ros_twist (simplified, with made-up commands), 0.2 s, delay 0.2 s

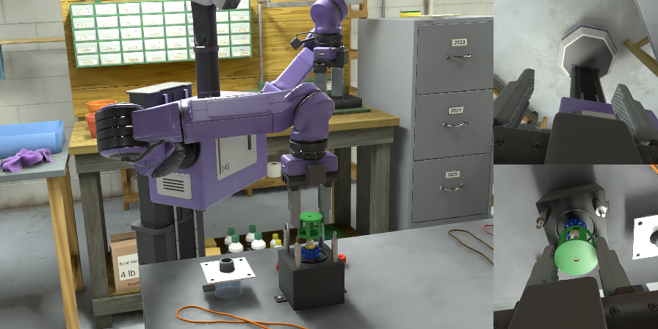R 480 -311 161, 0 0 -100, -72 -69 0, 46. L 325 152 322, 0 0 -100, 0 -100 0, 94. Base. Camera 920 -1253 550, -50 82 -26, 86 51 -4

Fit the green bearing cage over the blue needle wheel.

right_twist: {linear: {x: 0.000, y: 0.001, z: -0.052}, angular: {x: 0.00, y: 0.00, z: 0.00}}
right_gripper: {position: 0.038}
left_twist: {linear: {x: 0.000, y: 0.000, z: 0.000}, angular: {x: 0.00, y: 0.00, z: 0.00}}
left_gripper: {position: 0.094}
cmd_vel: {linear: {x: 0.000, y: 0.000}, angular: {z: 0.00}}
